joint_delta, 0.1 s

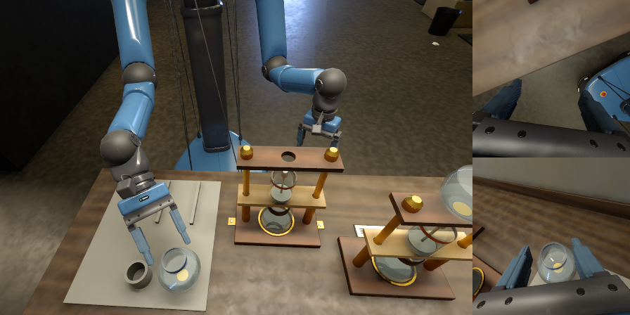R joints -1 37 64 24 -51 151, 815 -137 168, 75 32 -58, 39 -92 0, 66. L joints 11 15 101 1 -111 124, 521 300 79, 9 0 -100, -71 -70 -6, 94. Torso joints 621. Base. Camera 1035 -22 648, -67 9 -74, 15 99 -2

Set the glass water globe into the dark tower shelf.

R499504482504513494500 L500500499500500500500 B500500500
